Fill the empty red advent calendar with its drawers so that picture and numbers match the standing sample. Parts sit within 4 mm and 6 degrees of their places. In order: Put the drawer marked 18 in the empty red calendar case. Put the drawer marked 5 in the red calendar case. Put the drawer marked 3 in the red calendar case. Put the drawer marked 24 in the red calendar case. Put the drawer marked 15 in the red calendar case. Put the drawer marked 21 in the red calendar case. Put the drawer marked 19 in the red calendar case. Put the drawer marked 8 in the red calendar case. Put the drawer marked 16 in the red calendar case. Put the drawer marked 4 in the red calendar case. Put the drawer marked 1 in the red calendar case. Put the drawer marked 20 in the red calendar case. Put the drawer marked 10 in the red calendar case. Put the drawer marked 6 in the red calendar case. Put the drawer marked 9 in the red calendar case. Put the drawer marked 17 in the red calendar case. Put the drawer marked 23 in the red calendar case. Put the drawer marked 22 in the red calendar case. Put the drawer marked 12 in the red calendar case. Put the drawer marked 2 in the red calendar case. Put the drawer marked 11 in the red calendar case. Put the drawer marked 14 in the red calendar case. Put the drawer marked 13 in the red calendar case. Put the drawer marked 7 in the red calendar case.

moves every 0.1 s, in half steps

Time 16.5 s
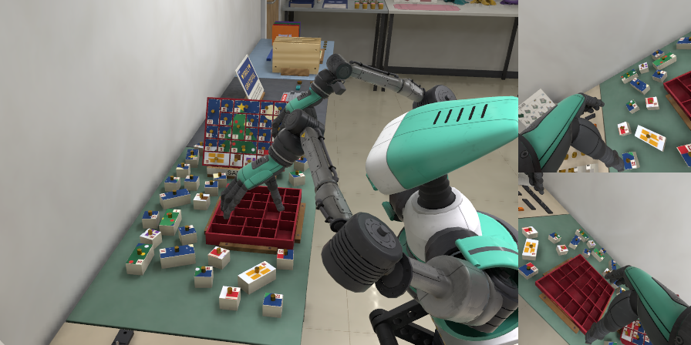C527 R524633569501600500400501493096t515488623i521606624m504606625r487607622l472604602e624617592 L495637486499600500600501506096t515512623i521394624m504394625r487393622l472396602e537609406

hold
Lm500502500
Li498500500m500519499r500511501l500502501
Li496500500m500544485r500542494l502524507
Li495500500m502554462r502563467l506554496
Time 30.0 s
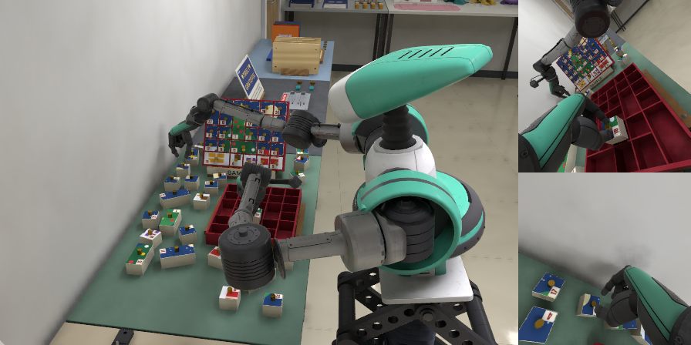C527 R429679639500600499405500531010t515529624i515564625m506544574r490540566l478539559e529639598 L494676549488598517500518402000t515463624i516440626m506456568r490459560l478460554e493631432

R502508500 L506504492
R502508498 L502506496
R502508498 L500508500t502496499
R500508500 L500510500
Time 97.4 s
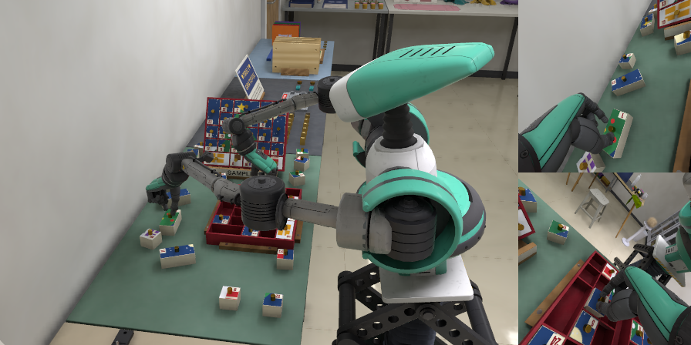C527 R500683585491600496599508489000t515536625i516558626m507543568r491541560l479540554e553618617 L432683558500600501570501429010t515471624i515435626m507456574r490460566l479461559e500627473

R496510498504500494500 L500508500
R498510498506500494500 L498508500
R498510496506500494500 L500506500
R496510496504500494500 L500506500
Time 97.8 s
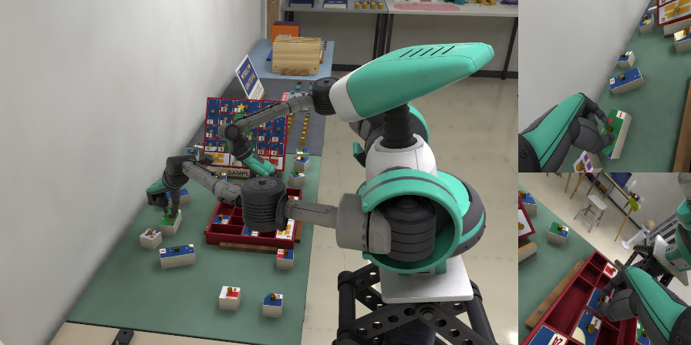C527 R499685585496600499599504489000t515536625i516558626m507543568r491541560l479540554e549618616 L432685559500600501570501429010t515471624i515435626m507456574r490460566l479461559e500628474

R496506498502500496500 L500506498
R500502498502500498500
hold
hold
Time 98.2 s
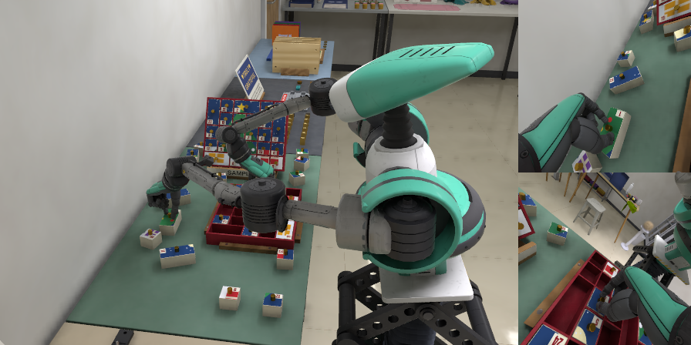C527 R499686585498600502599502489000t515536625i516558626m507543568r491541560l479540554e548618615 L432686558500600501570501429010t515471624i515435626m507456574r490460566l479461559e500629474

R500502500 Lt500499500i500502500
Rt500503499i500497499 Lt500495500i501507500
Rt500499500i500501500
Lt500495500i501507500
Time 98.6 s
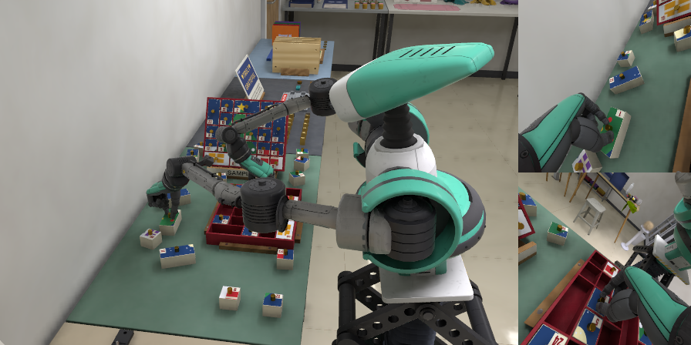C527 R499686585498600502599502489001t515535625i516558626m507543568r491541560l479540554e548618615 L432686558500600501570501429005t515468625i516440626m507456574r490460566l479461559e500629474

Rt500499500i500502500 Lt500495500i501507500
Rt500498500i500503500 Lt500498499i500504498
Rt500497500i499505500 Lt500495498i500506497m500500498r500500498l500500498
Rt500495500i499508500m500500502r500500502l500500502 Li501505497m500500497r500500497
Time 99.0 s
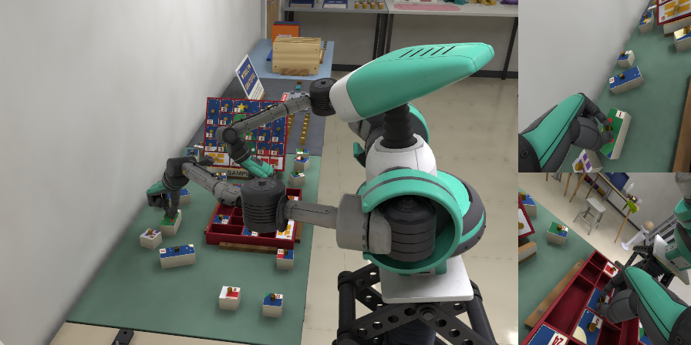C527 R499686585498600501599502489005t515532625i516560626m507543568r491541560l479540554e548618615 L432686558500600501570501429002t515467625i516443626m507456573r490460565l479461559e500629474

Rt500496499i498508500l500499504 Lt500492498i501507498m500500497l500500497
Rt501498499i499507500m500500502l500499504 Lm500500497r500500497
Rm500500502r499500502
R500490500m500500502l500500502 L500490500t501494499m500500497r500499498l500499498
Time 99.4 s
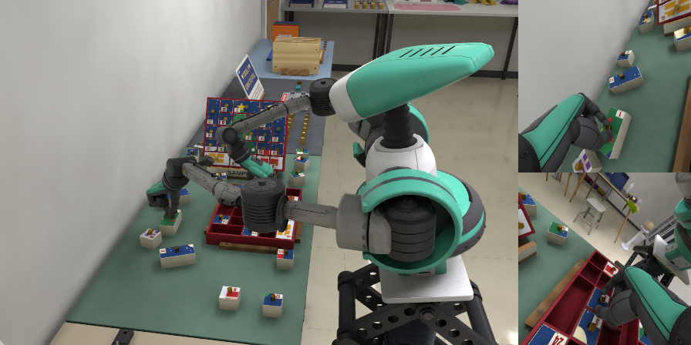C527 R499686585498600501599502489011t515529624i515566625m507543570r490541563l478539558e548618615 L432686558500600501570501429001t515466624i516443626m507456570r490460562l479461556e500629474

R500474500m500500502r500500502 L500476502
R498458502500506500500i500498500m500500502r500500502 L500458500
R494446508500514500500t499500500i500497500m500500502 L502442500
R485454517500530500500i500497500m499500502r500499501 L508436500498504500500
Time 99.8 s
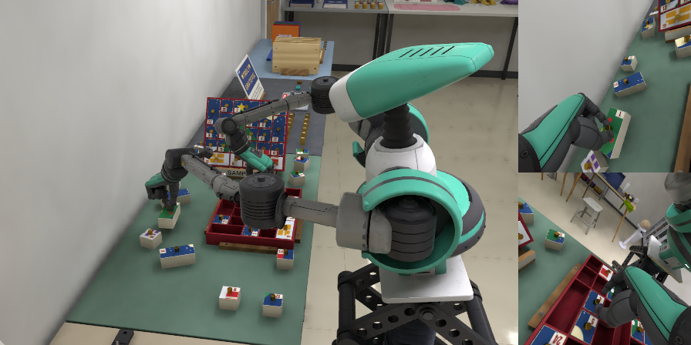C527 R499680585498600501599502486011t515529624i515567625m507543572r490541565l478539560e549617615 L432680558499600501570501429001t515466625i516443626m507456568r490459560l478460554e500625473

R475474527500550500500i500498500 L518438501498512500500e491466484
R466490535498564498500m500500501 L536456502498528502500e484474465
R462496538498572498500 L556476502498546504500e480490455
R460498540500574500500 L572490503500558504500e480504455
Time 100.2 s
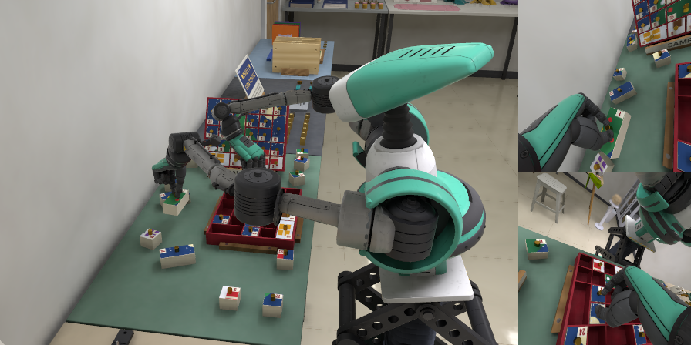C527 R492675592500600501582501443010t515529624i515565626m506543574r490540566l478539560e549617616 L439668559497600499554501416001t515466625i516443626m507456568r490459560l478460554e497620466

R460500540500574500500 L582496504500566504500
R462500540500576500500e508502504 L586500504500570506500
R462500542500576500500e512496505 L586500506500570506500
R462498542500574502500 L586500506502570504500
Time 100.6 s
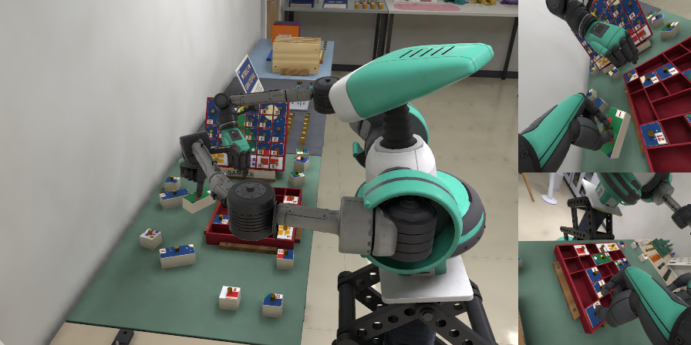C527 R484675600501600501545500410010t515529624i515565626m507543574r490540566l478539560e550617616 L455668560493600501514502401001t515466625i516443626m507456568r490459560l478460554e494623459

R462500540500574502500 L588500504502570504500
R462502540500576502500 L588502504502572504500
R462500540500576500500 L586500506504572504500
R462500540500576500500 L582502506504568502500e505506516
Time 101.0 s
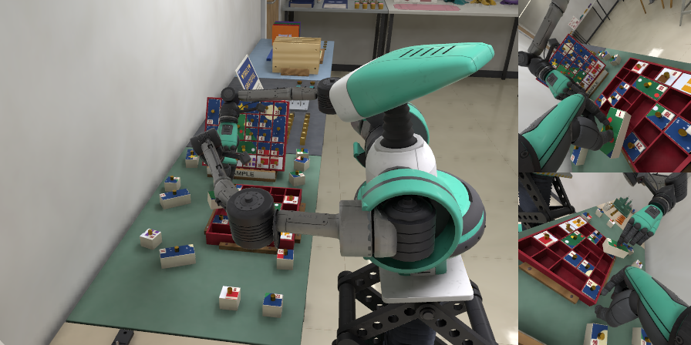C527 R474675610502600500482500402010t515529624i515565625m507543574r490540566l478539560e554618618 L475668561490599508456503410001t515466625i516443626m507456568r490459560l478460554e495628459

R462502540502576502500 L576506503504562502500e503482516
R462504538502572502500 L560512503504550502500e503484516
R466508537500566502500 L542518502502532500500e503502514
R473510529502552502500 L522524501500518498500e504512510
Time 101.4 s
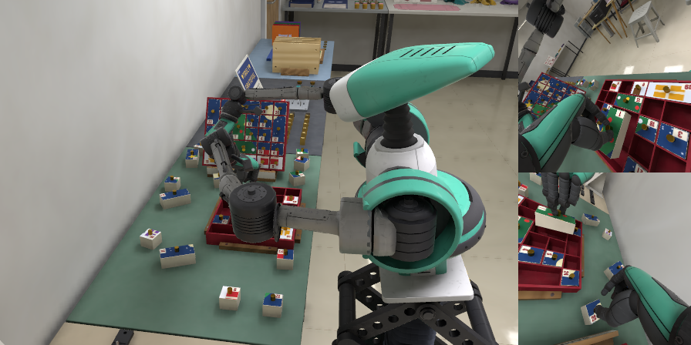C527 R467676617502600499439500421010t515529624i515565625m507543574r490540566l478539560e559619619 L487670562491599513428503431001t515466625i516443626m507456568r490459560l478460554e495626462

R481508517502534502500 L508522500
R490506508502518502500e504496502 L502512500
Re504492500
hold
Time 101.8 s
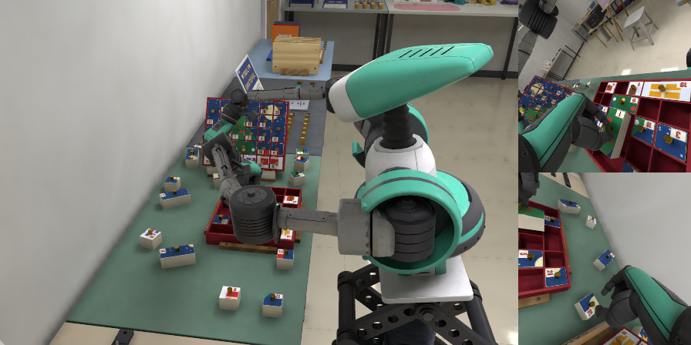C527 R463678621501600499422501437010t515529624i515565625m507543574r490540566l478539560e560618620 L489673562493599513425503434001t515466625i516443626m507456568r490459560l478460554e496628463

R502498498500500500500
hold
hold
R500500500 L500500500
R500504500 L500504500500500502500
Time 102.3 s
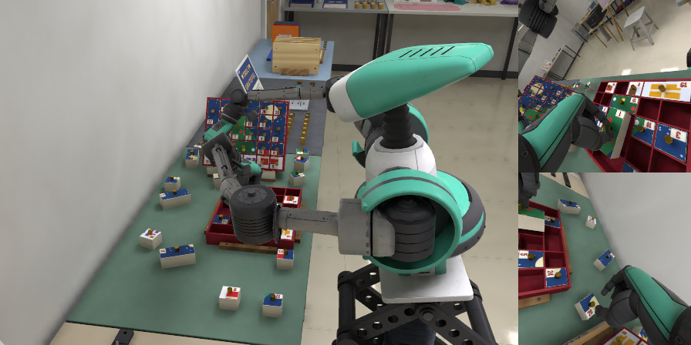C527 R464677621501600499422500437010t515529624i515565625m507543574r490540566l478539560e560618620 L489673562493599513425504434001t515466625i516443626m507456568r490459560l478460554e496628463

R500506498 L502508500498502504500
R500508498 L504510498
R502508500 L504508494498502502500
R502508500 L504506492
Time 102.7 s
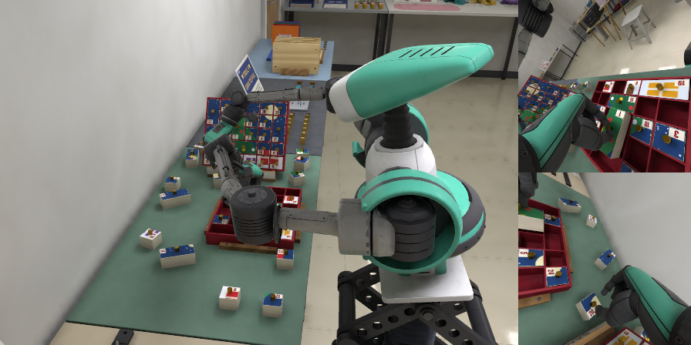C527 R464679621501600499422500437010t515529624i515565625m507543574r490540566l478539560e560619620 L490675562491599512424501435001t515466625i516443626m507456568r490459560l478460554e496628463

R500508500 L504504494
R500508500 L502508496
R502508500 L500510500
R502508500 L500510502
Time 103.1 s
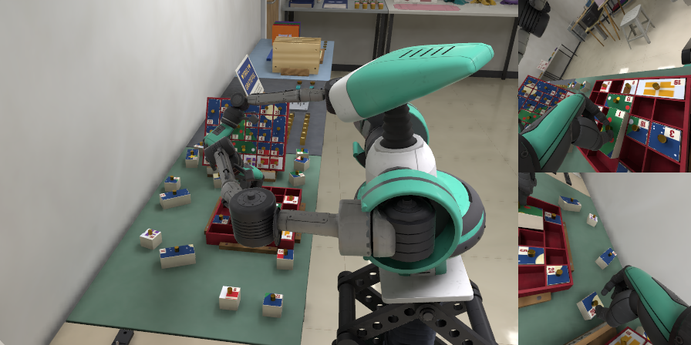C527 R464681621501600499422500437010t515529624i515565625m507543574r490540566l478539560e560619620 L490677561491599512424501435001t515466625i516443626m507456568r490459560l478460554e496629462

R500508500 L500510504496500498500
R500508500 L500510504494500498500
R500508500 L498510504494500498500
R500506500 L498508504494500498500
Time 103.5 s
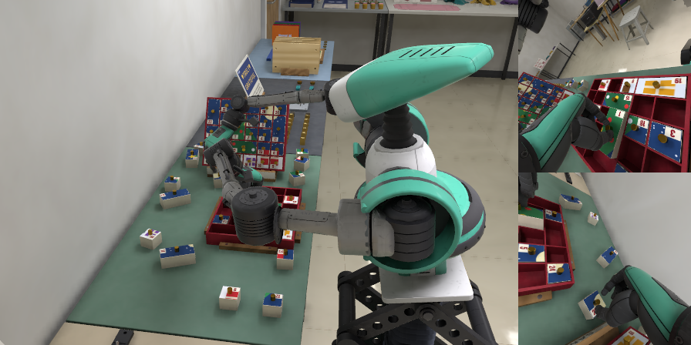C527 R464683621501600499422500437010t515529624i515565625m507543574r490540566l478539560e560620620 L490679562492599509424500435001t515466625i516443626m507456568r490459560l478460554e497630465

R500506498 L498508504494500498500
R500508498 L498510504494500498500
R502508498 L498510504494500498500
R502508500 L498510502494500498500
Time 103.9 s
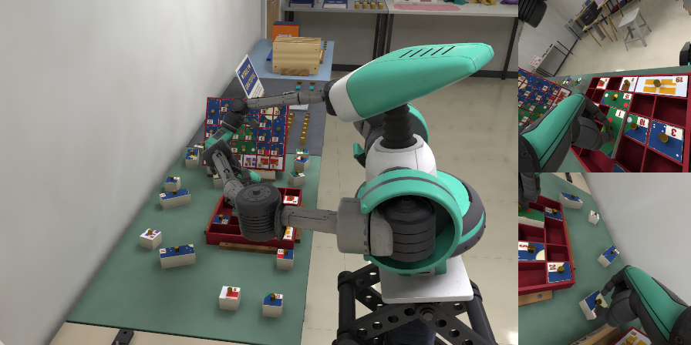C527 R464685621501600499422500437010t515529624i515565625m507543574r490540566l478539560e560620620 L489682563495600504424499435001t515466625i516443626m507456568r490459560l478460554e499630469

R500508500 L500510502494500498500
R500508500 L500510504494500498500
R500508500 L498510504494500496500
R500506500 L498508502
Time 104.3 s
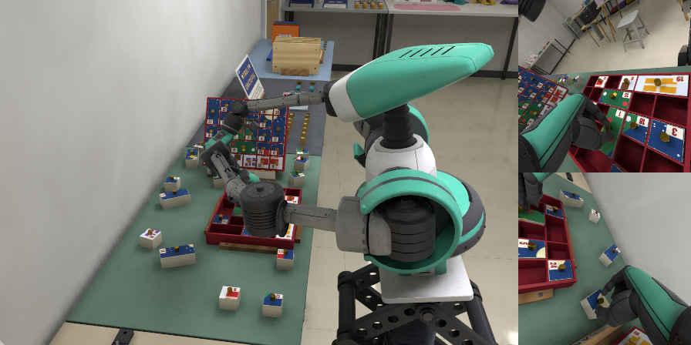C527 R464687621501600499422500437010t515529624i515565625m507543574r490540566l478539560e559621620 L489684563497600500424498435001t515466625i516443626m507456568r490459560l478460554e501631474

L500504502498500500500
R500500498
hold
hold
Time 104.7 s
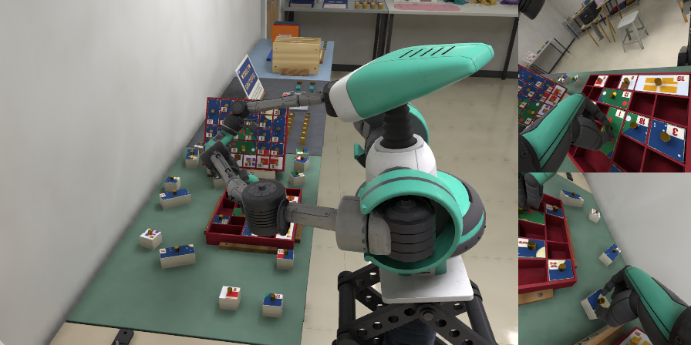C527 R464687621501600499422500437010t515529624i515565625m507543574r490540566l478539560e559621620 L489685563497600499424497435001t515466625i516443626m507456568r490459560l478460554e501631475

Rt500503500i500496500 Lt501495499i501504499
Rt500505500i500495500 Lt500498500i500501500
Ri500494500 Lt500501500i500499500
Rt500504500i501494500 Lt500502500i500499500
Rt500504500i501494500 Lt500502500i500498500
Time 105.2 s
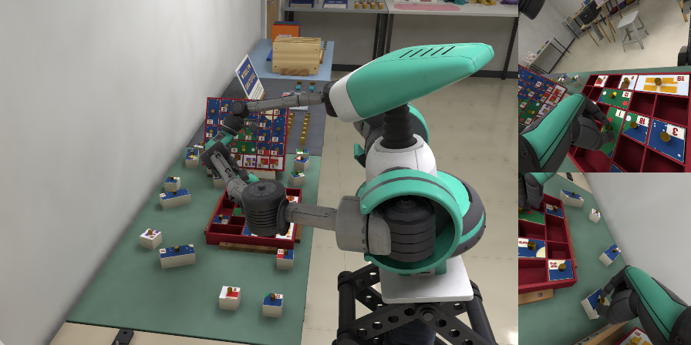C527 R464687621501600499422500437003t515533624i516559626m507543574r490540566l478539560e559621620 L489685563497600499424497435003t515467625i516442626m507456568r490459560l478460554e501631475

Rt500499500i501494500 Lt500503500i500498500
Rt501504499i501495498m500500499l501500499 Lt500505499i499493499m500500501r500500501l500500501
Rt501506498i501495497m500500497r500500497l501500498 Lt500503499i499492499m500500502r500500502l500501502
Rt501509498i501495498l501500497 Li499495500l500501504
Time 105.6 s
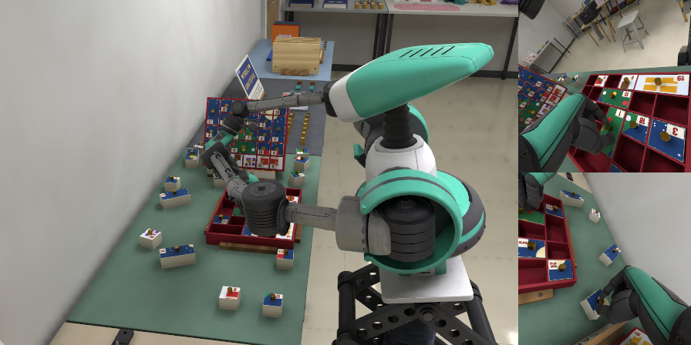C527 R464687621501600499422500437002t515533625i516556626m507543573r490540565l479539559e559621620 L489685563497600499424497435010t515471624i515436625m507456569r491459561l478460555e501631475

Rm500500497r500500497 Lt500499500i500499500m500500502r500500502l501501503
R500496500t500507499i500493499m500500497r500501498l500500498 L500496500i500501500m500500502r500500502l500500502
R500486500m500500497r500501498l500501498 L500482500i500502500l500500501
R500470500 L498464498500498498500i500501500m499500502r499500502l500500501
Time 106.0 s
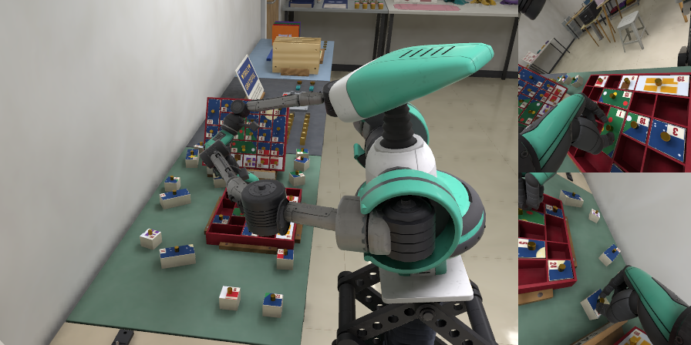C527 R464686621501600499422500437001t515534625i516557627m507543569r490541562l479540556e559621620 L489684564497600499424497435010t515471624i515435626m507456571r491459564l478461559e501631475

R500450498 L486450493500490498500m499500502
R502436498502502500500 L467446484500480500500m500500502e483468479
R502436494502510500500 L435462473500464500500m500500502r500501501
R505446488502520498500 L410482464500450500500
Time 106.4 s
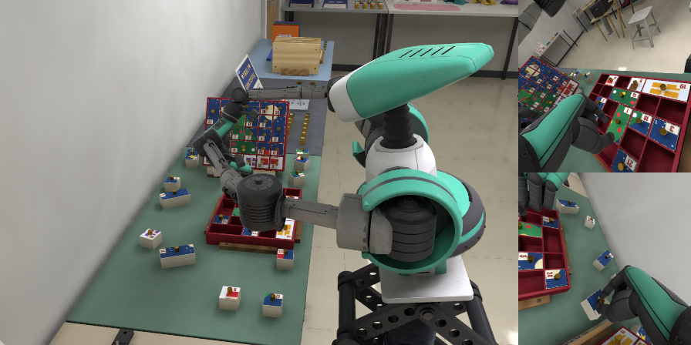C527 R464674621501600500420501440001t515534625i516557627m507543568r490541561l479540555e562618620 L481674560498600498435498424010t515471624i515435626m506457573r490460565l478461559e498625470

R507466476502536496500 L392494457500442500500
R509484468502552496500 L384498453502436500500e480492451
R514494463502562494500 L384498453502434500500e486490455
R514496459502566494500 L384498453502434500500e489490467
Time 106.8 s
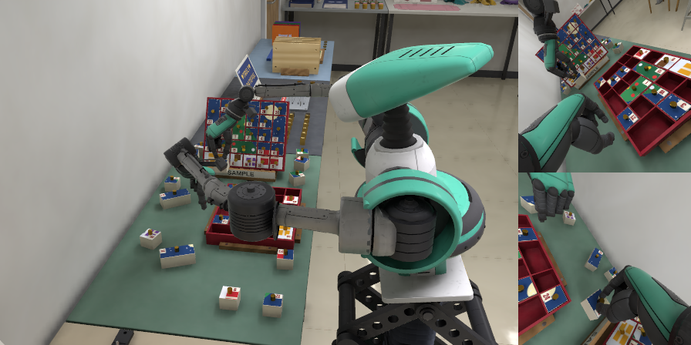C527 R466670616504600502406504465001t514534625i516557627m507543568r490541561l479540555e570617622 L460673552500600499470499405010t515471624i515435626m506457574r490460566l478461559e494624459

R512498458502568494500 L384502455502434500500e495492480
R512498458502570494500 L382506455502434502500e496494492
R512498460502570494500 L390508457500440502500
R512500460500570494500 L406510462500446502500
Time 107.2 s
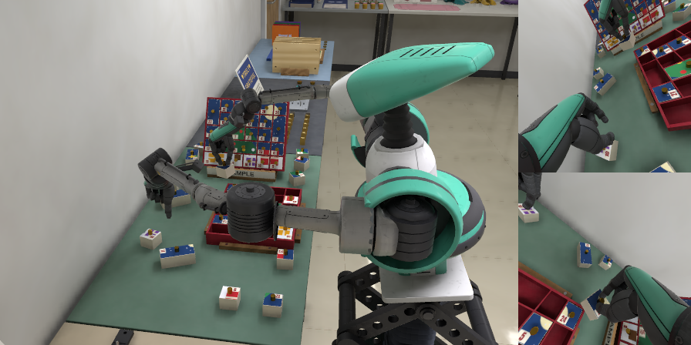C527 R469670605509600500403509522001t514534625i516557627m507543568r490541561l479540555e571616622 L432674541501600500523500403010t515471624i515435626m506457574r490460566l478461559e494623458

R512500460498570494500e462480494 L433510475500462502500
R512500460498570494500e454474490 L459510486500476502500
R514498461498570494500 L482506495
R514500461496570494500
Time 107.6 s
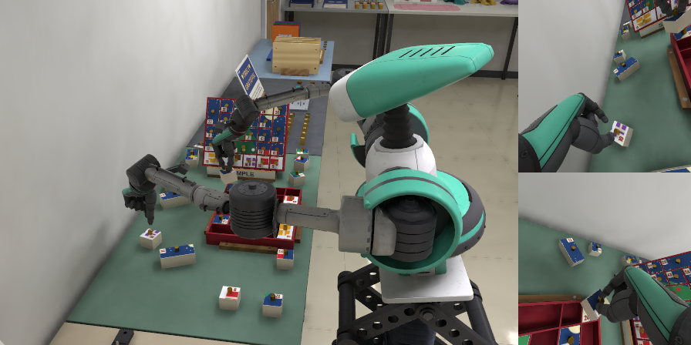C527 R472670597511599494427512567001t514534625i516557627m507543568r490541561l479540555e563612620 L422676537501600500543500410010t515471624i515435626m506457574r490460566l478461559e495624461

R514504463496564494500 L500498500500500502500
R511508468496556494500
R509516476496542496500
R505522486498526498500e474494489
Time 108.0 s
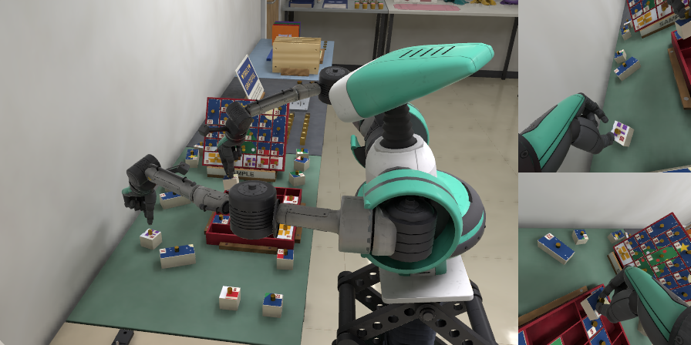C527 R475671590511599487461516591001t515534625i516557627m507543568r490541561l479540555e553610617 L422676537500600500543500410010t515471624i515435626m506457574r490460566l478461559e495624461

R502522494
R500518498t502507498m500501499r500501499
hold
hold
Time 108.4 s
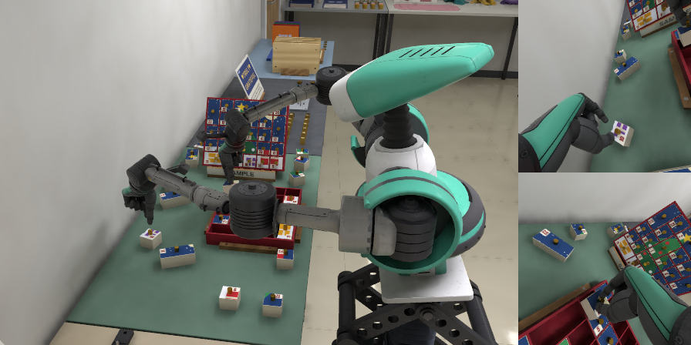C527 R475675589510599487465516592001t515534625i516557627m507544567r490542560l479540555e552610616 L422676537500600500543500410010t515471624i515435626m506457574r490460566l478461559e495624461

hold
hold
hold
R502500500 L502500500
R502504500 L502504500
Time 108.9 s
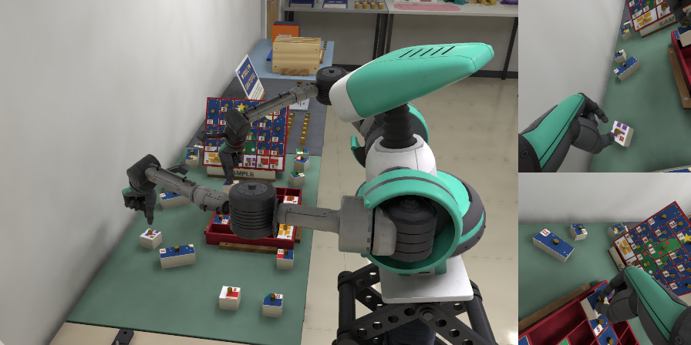C527 R475675589510599486465516592001t515534625i516557627m507544567r490542560l479540555e552610616 L422676537500600500543500410010t515471624i515435626m506457574r490460566l478461559e495624461

R500510500 L500508500
R498510502502500502500 L500508500
R496506506 L500508500
R496504508t500506498m500500501 L502508500
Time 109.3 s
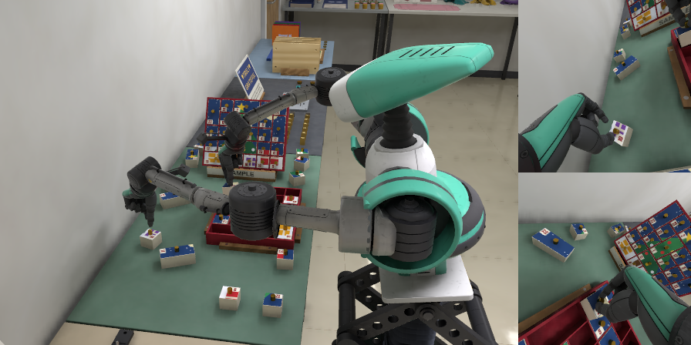C527 R474677590510599487465515592001t515534625i516557627m507544567r490542560l479540555e552611616 L422677537500600500543500410010t515471624i515435626m506457574r490460566l478461559e495625461

R498506506 L502508500
R500508502 L500510500
R502510498 L500510500
R502510498502500500500 L500508500
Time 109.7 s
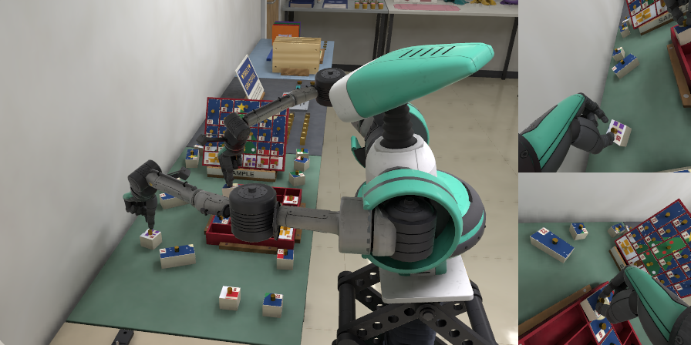C527 R474679590509599487465515592002t515534625i516556627m507544568r490542560l479540555e551611616 L422680537500600500543500410010t515471624i515435626m506457574r490460566l478461559e495626461

R502510496504500502500 L500508500
R504510496506500504500 L502508500
R504512496508500506500 L502508500
R504512496508500506500 L500508500
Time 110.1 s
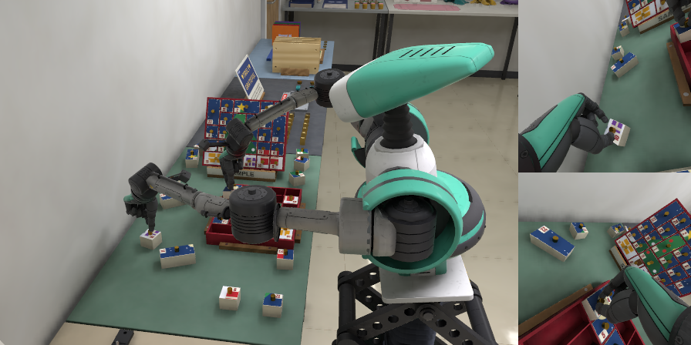C527 R474681590507599491464511593002t515533625i516556626m507544568r490542560l479540555e551612616 L422681537500600500543500410010t515471624i515435626m506457574r490460566l478461559e495627461

R502510496506500504500 L500508500
R502510496506500504500 L502510502
R502510496506500504500 L500510500
R502510496506500504500 L500508500
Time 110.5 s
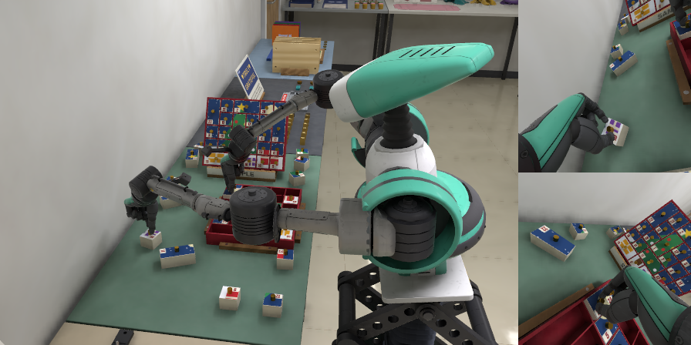C527 R475684589503600496464505593002t515533625i516556626m507544568r490542560l479540555e550613616 L422684537500600500543500410010t515471624i515435626m506457574r490460566l478461559e496628462

R504510496506500504500 L500506500
R504510494508500504500 L500508500
R502510496506500504500 L500508500
hold
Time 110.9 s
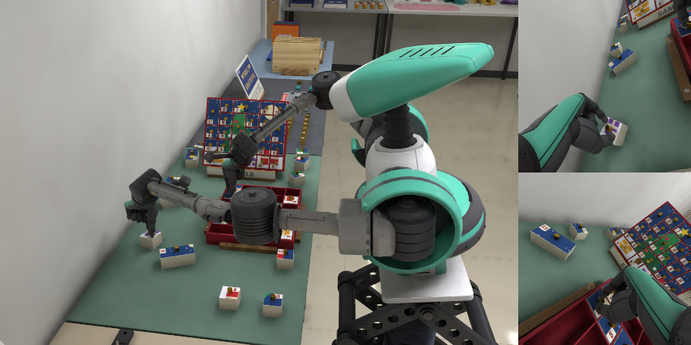C527 R475686588500600501464499593002t515533625i516556626m507544568r490542560l479540555e549613615 L422686537500600500543500410010t515471624i515435626m506457574r490460566l478461559e496629463

R502502500502500502500
R500500500500500500500
hold
hold
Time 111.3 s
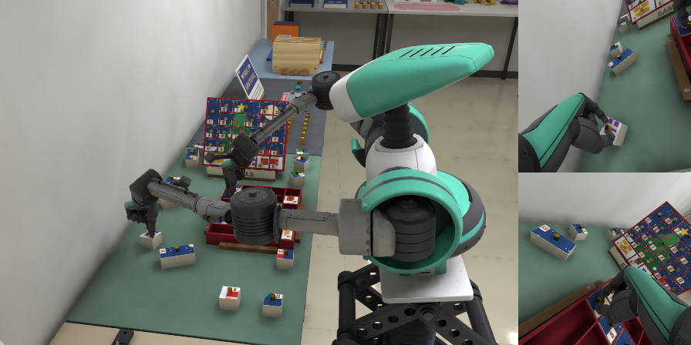C527 R475686588499600501464499593002t515533625i516556626m507544568r490542560l479540555e549613615 L422686537500600500543500410010t515471624i515435626m506457574r490460566l478461559e496629463

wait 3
Rt501504499i501496499 Lt500496500i500505500
Rt500501500i500499500 Lt500495500
Rt500499500i500501500 Lt500495500i501506500
Rt500498500i500501500 Lt500496500i501506500
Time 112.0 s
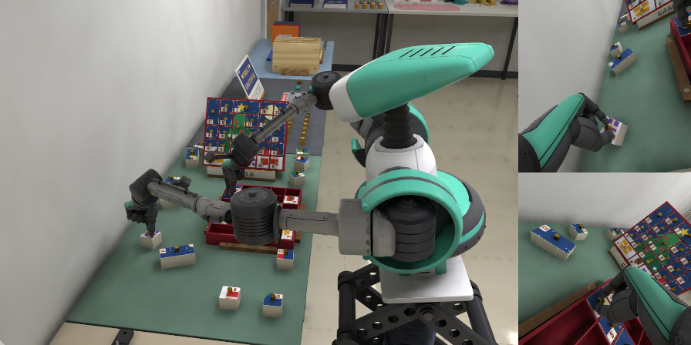C527 R475686588499600501464499593003t515532625i516557627m507544568r490542560l479540555e549613615 L422686537500600500543500410003t515466624i516440626m506457574r490460566l478461559e496629463

Rt500498500i500502500 Lt500496500i501506500
Rt500497500i499503500 Lt500497499i500503499
Rt500494500i498510499m500500502r500500502l500500501 Lt500495498i500505498m500500498r500499498l501500498
Rt501497499i499510498r500499503l500499502 Lt500493498i500506498m500500497r500500497
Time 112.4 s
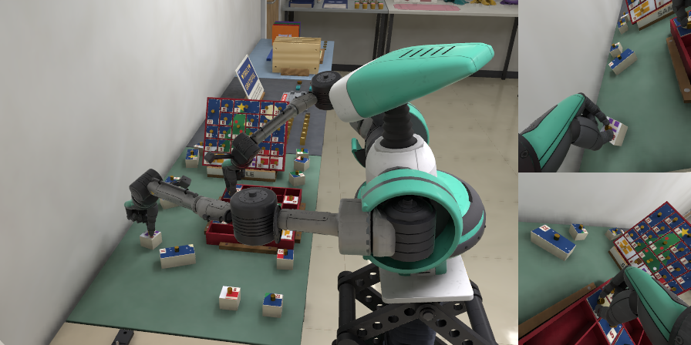C527 R475686588499600501464499593007t514530625i516559626m507544568r490542560l479540555e549613615 L422686537500600500543500410001t515466625i516442626m506456574r490460566l478461559e496629463

Rt500500499i499509498m500500502r500498503l500498503 Li501507498m500500497r500500497l501500497
Rt500502500i500502500m500500502r500499503 Lm500500497r500500497
R500492500i500498501m500500502l500500502 L500494500
R500478500m500500502r500500502 L500482500m500500497r500499498l500499498
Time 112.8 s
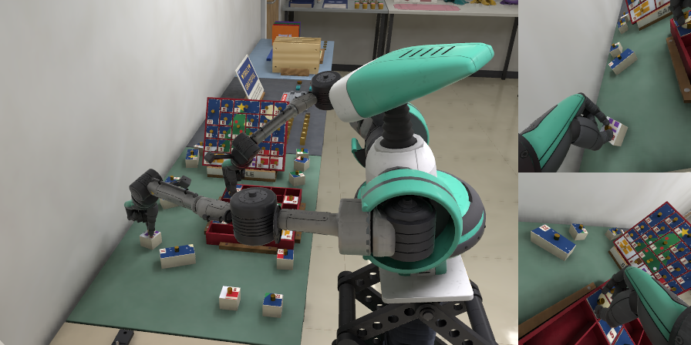C527 R475686588500600501464499593012t515529625i515567625m507544571r490540565l478539558e549613615 L422686537500600500543500410001t515465625i516443626m506456570r490460562l479461556e496629463

R504458504i500497500 L502464500
R513438513500502500500m499500502l501500501 L502446500
R529426527 L506436500
R546422548500504500500 L520436505500498500500
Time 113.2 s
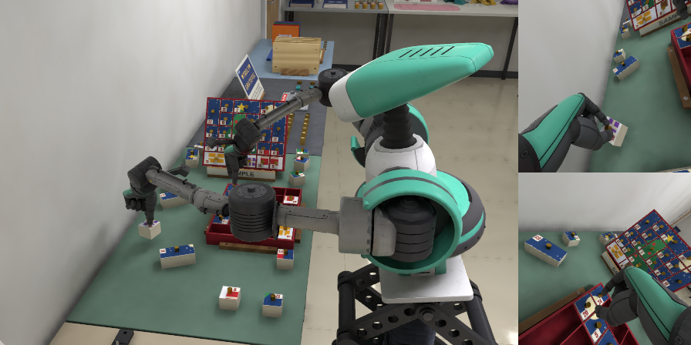C527 R477676590499600501465499594011t515529625i515565626m506544573r490540566l479539559e556612618 L422677537500600500543500410001t515465625i516443626m506456568r490459561l479460555e495624460

R563426567500506500500 L543448514500496498500
R573426577500508500500 L571468525500494496500e492464448
R578426582500508498500 L597486532502492494500e494460448
R580426584500508498500 L615496535502490494500e496466458
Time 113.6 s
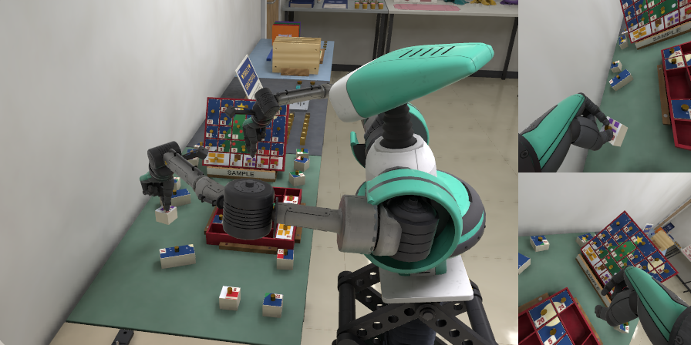C527 R491659605499600500469499595011t515529625i515565626m506544574r490540566l479539560e577616623 L434668541501600501546500411001t515465625i516443626m506456568r490459561l479460554e493616450

R578428584500508498500 L622500538502488492500e501466470
R578428584500508498500 L624500542502488492500e504462490
R578426584502508500500 L624500542502488492500e506464504
R578426584502508500500 L624500542504490492500e507466514
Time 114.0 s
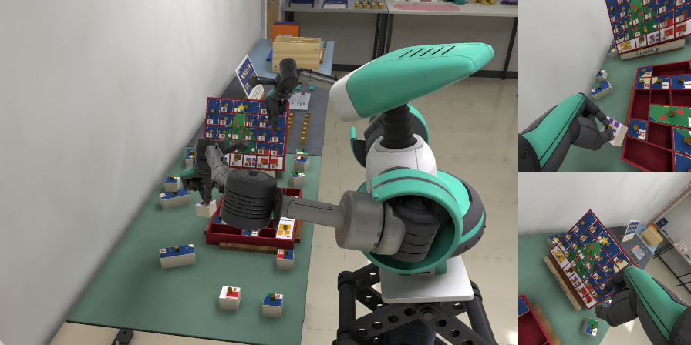C527 R510642625499600500475500597011t515529625i515565626m506544574r490540566l479539560e594625622 L463668551506600503554500416001t515465625i516443626m506456568r490459561l479460554e493608446

R580434586500508498500 L624500540504490492500
R582454588500508498500 L622498539502488494500
R578492584500508498500e553524482 L622500539502488494500
R565550569502508498500e571524471 L622498541504488492500t502493498e516476551
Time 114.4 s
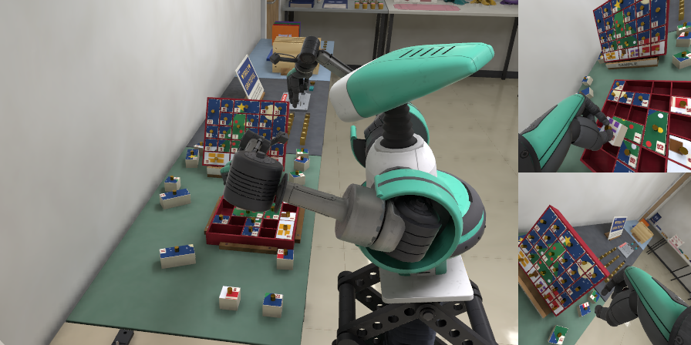C527 R527633644500600499481501598011t515529625i515565626m506544574r490540566l479539560e604630619 L490668560509599507561500421001t515465625i516443626m506456568r490459561l479460554e495602453

R548598550502508500500 L618502539502488492500e516490553
R531624531502508500500 L613504535502490494500e506528548
R519634519500508500500 L597512528502492494500e500560546
R511630515500506500500 L563518521502494496500e499560532
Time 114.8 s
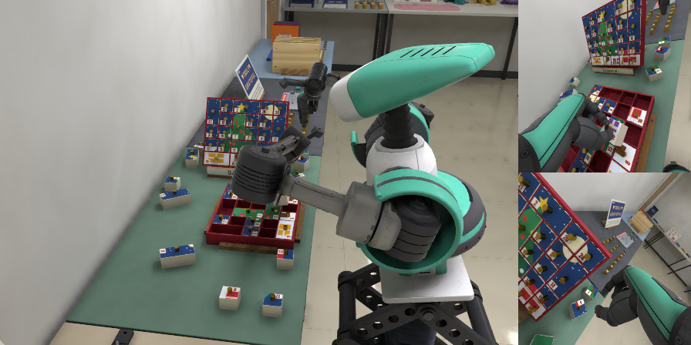C527 R534654652500600500486500599011t515529625i515565626m506544574r490540566l479539560e618637611 L512669567513599509566499425001t515465625i516443626m506456568r490459561l479460554e497607464

R510612510500506500500 L535524514502496498500e499550520
R510580506 L516522505e499540512
R506546502 L504516500e498526502
R502520500 Le498512498
